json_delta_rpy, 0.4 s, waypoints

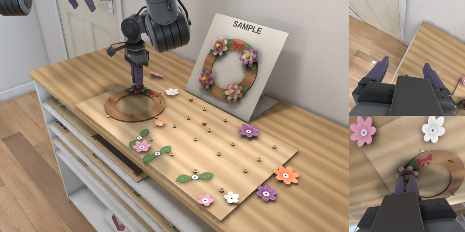R 292 -56 58, 0 0 -100, -46 -89 0, 13. L 508 380 222, 45 0 -89, 0 -100 0, 94. Base. Camera -539 -684 612, 72 40 -57, 49 -87 0

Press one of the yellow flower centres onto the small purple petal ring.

{"right": {"position": {"x": 0.1, "y": -0.4, "z": -6.8}, "grip": 0.03}, "left": {"position": {"x": -0.2, "y": 0.0, "z": -0.2}}, "base": {"forward": -0.1, "left": 0.0, "turn_left": 0.0}}
